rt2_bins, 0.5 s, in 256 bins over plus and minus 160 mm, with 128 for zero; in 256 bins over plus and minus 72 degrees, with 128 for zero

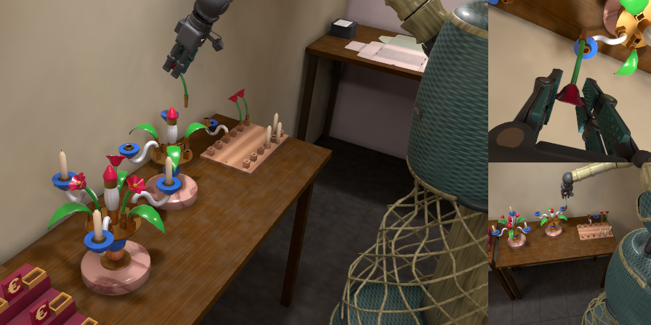R 873 -110 335, 42 -18 -89, 38 92 0, 31. Base. Camera 726 1263 885, -4 -85 -53, -100 0 8

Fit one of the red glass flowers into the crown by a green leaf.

0 164 208 115 128 127 131 205 128 128 128
